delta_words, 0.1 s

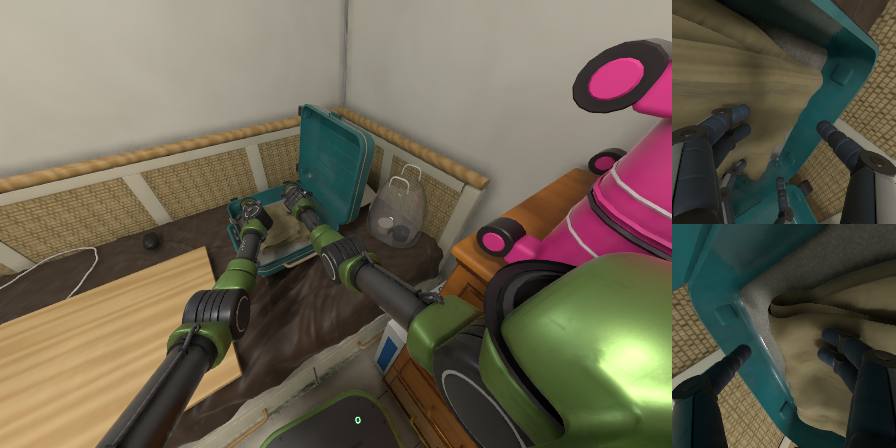R -214 649 810, -28 81 51, 16 57 -81, 75, tips 0 -46 145, 12 49 147, -12 45 146. L -338 635 716, -18 77 62, -60 -58 55, 73, tips 0 45 145, 12 -44 147, -12 -44 147. Base. Head -24 44. Camera 724, 0 70 72, 100 0 0

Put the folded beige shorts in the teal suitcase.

R up 4 tipaway 0 close 1i500498500 L up 1 close 1t500500500i500500500m500500500 B500500500
